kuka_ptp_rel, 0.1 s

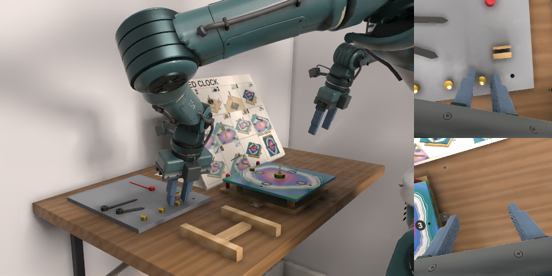R joints 76 65 -101 135 -130 73 74, 366 -229 134, 32 0 -95, 6 -100 2, 76. L joints 64 53 -98 104 -131 53 50, 462 228 28, 33 -9 -94, -27 -96 -1, 25. Torso joints 485. Base. Camera -147 773 354, 67 -71 -23, -72 -69 0

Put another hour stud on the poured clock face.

; hold
